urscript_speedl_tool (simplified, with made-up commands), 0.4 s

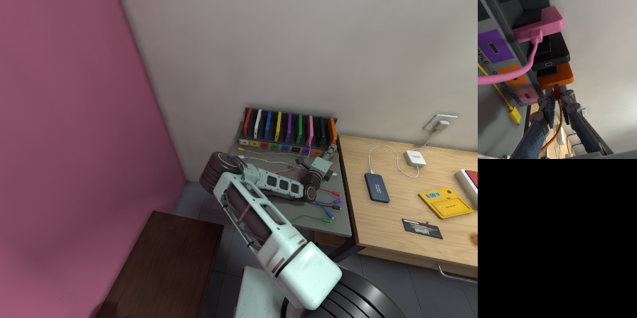R 407 608 576, 62 1 79, 0 -100 2, 11. Base. Camera 695, 0 76 65, 100 0 0

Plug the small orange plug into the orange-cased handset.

speedl(in_tool([0.006, -0.001, 0.013, -0.01, 0.02, 0.01]), a=5)
rq_move(255)
set_base([0.000, 0.000, 0.000])
